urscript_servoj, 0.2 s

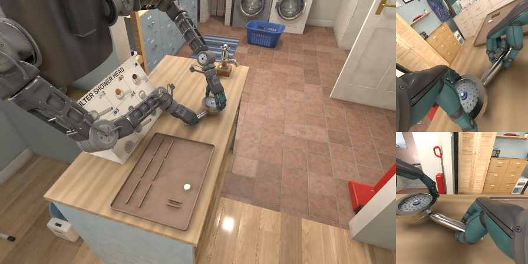R joints 29 -9 -92 74 -16 -70 124, 344 261 16, 12 49 -86, 97 -24 0, 9, tips 15 29 124, 15 63 125, 6 45 63, -10 43 56. L joints 5 83 -46 105 93 -18 -35, 398 397 46, 1 1 -100, -77 64 0, 96, tips 16 14 121, 21 -110 122, 3 -105 125, -13 -101 122. Torso joints 588. Base. Camera 696 -547 784, -27 67 -69, 93 38 0
servoj([0.5086, -0.1571, -1.6114, 1.2993, -0.2831, -1.2228, 2.1667]) # right
rq_move(230) # right
set_thumb([0.015, 0.029, 0.124]) # right
set_index([0.015, 0.063, 0.125]) # right
set_middle([0.006, 0.045, 0.063]) # right
set_ring([-0.010, 0.043, 0.056]) # right
servoj([0.0808, 1.4482, -0.8070, 1.8412, 1.6279, -0.3168, -0.6106]) # left
rq_move(0) # left
set_thumb([0.016, 0.014, 0.121]) # left
set_index([0.021, -0.110, 0.122]) # left
set_middle([0.003, -0.105, 0.125]) # left
set_ring([-0.013, -0.101, 0.122]) # left
set_torso([0.588])
set_base([0.000, 0.000, 0.0000])

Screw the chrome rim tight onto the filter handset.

servoj([0.5088, -0.1559, -1.6111, 1.3022, -0.2825, -1.2243, 2.1654]) # right
rq_move(255) # right
set_thumb([0.017, 0.043, 0.120]) # right
set_index([0.017, 0.049, 0.120]) # right
servoj([0.0816, 1.4072, -0.7617, 1.7755, 1.8829, -0.4671, -1.0223]) # left
rq_move(11) # left
set_thumb([0.015, 0.005, 0.123]) # left
set_index([0.021, -0.097, 0.126]) # left
set_middle([0.004, -0.095, 0.126]) # left
set_ring([-0.013, -0.100, 0.122]) # left
set_base([0.000, 0.000, 0.0001])
